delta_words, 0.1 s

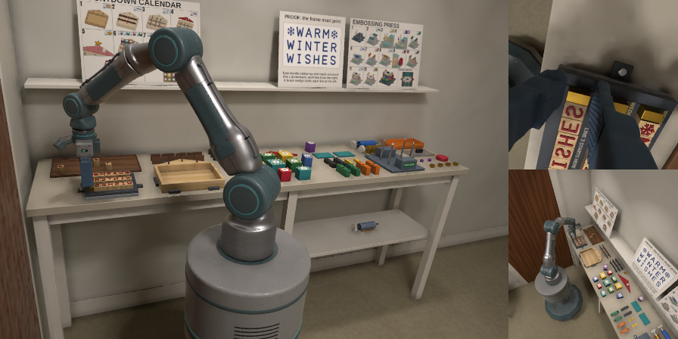R -488 555 1137, -1 100 2, -37 -2 93, 27. Base. Camera 609, 3 38 92, 100 -9 0

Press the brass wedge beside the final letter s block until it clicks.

R right 5 up 6 near 13 tipnear 1 B500500500
